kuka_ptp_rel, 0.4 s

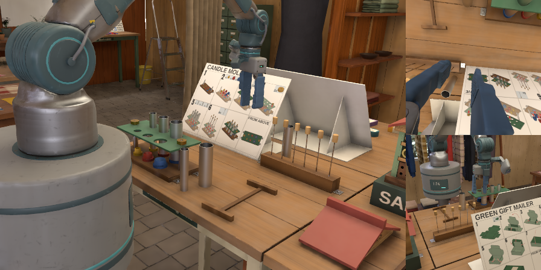R joints -30 48 80 0 53 16, 595 321 207, -1 0 -100, -23 97 0, 46. Torso joints 283. Base. Camera 60 -791 522, 31 89 -33, 95 -32 3

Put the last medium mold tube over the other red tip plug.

PTP_REL {A1 3.24, A2 7.33, A3 -13.23, A4 0.19, A5 5.65, A6 -29.45}
